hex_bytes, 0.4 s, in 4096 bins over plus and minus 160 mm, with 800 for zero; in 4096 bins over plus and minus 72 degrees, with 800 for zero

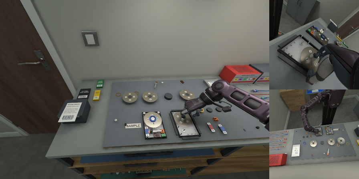R 280 496 325, -1 100 -6, -100 -1 -6, 25, tips 13 12 91, 14 64 91, 5 36 56, -8 35 49, -18 34 45. Base. Camera 1368, 0 68 73, 100 0 0

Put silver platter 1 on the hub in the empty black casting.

806804774800800800AE980080080080381080B80080582B80180081B7FD800811800800800
